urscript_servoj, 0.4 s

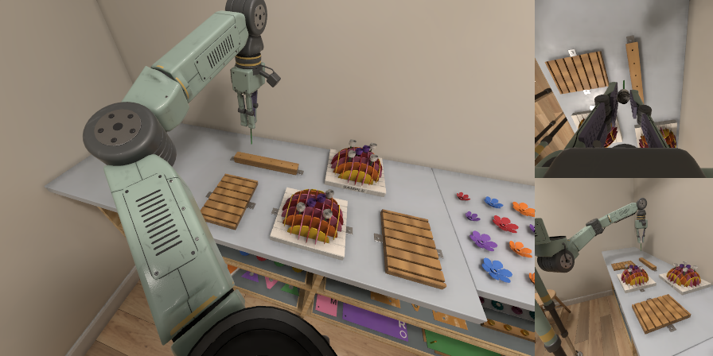R joints -38 110 77 69 76 108 86, 809 12 206, 1 2 -100, 86 -52 0, 19. Torso joints 561. Base. Camera 238 -4 514, 72 -4 -70, -6 -100 0
servoj([-0.6618, 1.9188, 1.3474, 1.2087, 1.3344, 1.8920, 1.4924])
rq_move(214)
set_torso([0.561])
set_base([0.000, 0.000, 0.0000])

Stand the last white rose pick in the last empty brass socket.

servoj([-0.7341, 1.9096, 1.2450, 1.5497, 1.2257, 1.8893, 1.4295])
rq_move(216)
set_base([0.000, 0.000, 0.0004])
